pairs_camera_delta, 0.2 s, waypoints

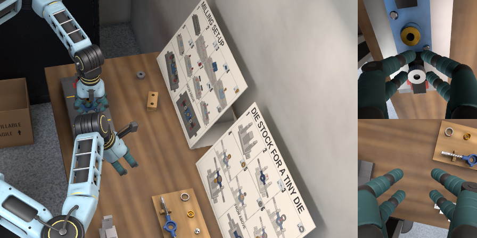R -150 114 1655, 29 44 85, 50 69 -53, 38, tips 19 -27 131, 19 27 131, -19 27 131, -19 -27 131. L -276 -33 1884, -8 64 76, 98 -7 16, 6, tips 19 12 129, 19 -10 128, -19 -22 130, -19 20 131. Base. Camera 2387, 8 -64 -76

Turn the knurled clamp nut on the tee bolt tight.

R: position x=+0 y=+0 z=+0 grip=+1 thumb thumb_x=+0 thumb_y=+0 thumb_z=-1 index index_x=+0 index_y=+0 index_z=+0 middle middle_x=+0 middle_y=+1 middle_z=+0 ring ring_x=+0 ring_y=+0 ring_z=+0 | L: position x=+5 y=+1 z=+1 rotation rx=-1.2 ry=+9.2 rz=+11.1 grip=-6 thumb thumb_x=+0 thumb_y=-21 thumb_z=-11 index index_x=+0 index_y=+28 index_z=-19 middle middle_x=+0 middle_y=+34 middle_z=-17 ring ring_x=+0 ring_y=-34 ring_z=-18 | base forward=+0 left=+0 turn_left=+0.0
